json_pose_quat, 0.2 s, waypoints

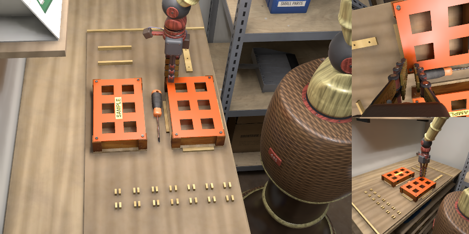R 380 -364 89, 0 -1 -100, 51 86 -1, 15. Base. Camera 978 623 1208, -35 -55 -75, -87 48 5
{"arm": {"position": [0.380, -0.364, 0.089], "rotation": [0.001, 0.266, 0.964, -0.004], "gripper": 0.015}, "base": [0.000, 0.000, 0.000]}

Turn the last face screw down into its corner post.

{"arm": {"position": [0.379, -0.367, 0.090], "rotation": [0.001, 0.064, 0.998, -0.003]}}
